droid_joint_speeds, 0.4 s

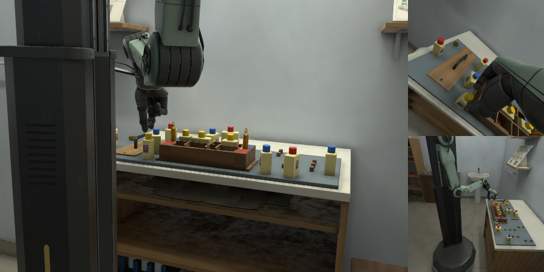R joints -110 4 97 -20 -70 34, -49 510 121, 0 0 -100, 23 97 0, 18, tips 19 30 148, 20 83 150, 8 52 90, -14 48 79. Torso joints 808. Base. Camera 113 -706 327, 1 98 -19, 100 0 3

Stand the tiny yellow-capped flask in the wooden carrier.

[0.02, 0.00, -0.17, 0.03, 0.19, -0.04, 0.85, 0.000, 0.000, 0.000, 0.000, 0.000, 0.000, 0.000, 0.000, 0.000, 0.000, 0.000, 0.000, 0.000, 0.000, 0.000, 0.000]
